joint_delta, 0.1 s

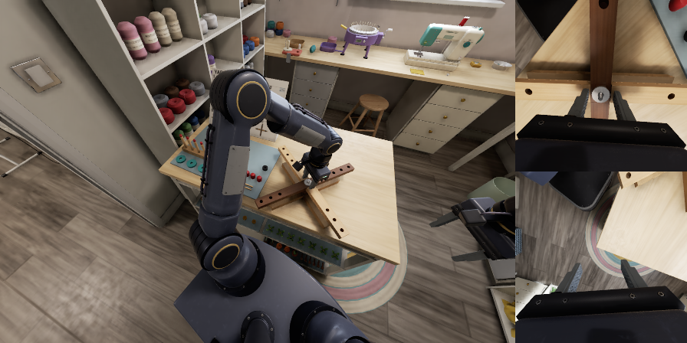R joints -17 8 -15 99 -19 74 57, 406 -260 232, 0 0 -100, 75 66 0, 70. L joints -14 35 4 100 -26 54 2, 459 111 90, 0 0 -100, 54 84 0, 44. Torso joints 469. Base. Head 37 54. Camera 31 44 673, 47 36 -81, 61 -80 0

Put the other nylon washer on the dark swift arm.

R494500506506495497490500 L499486503497505517494502 B500500500
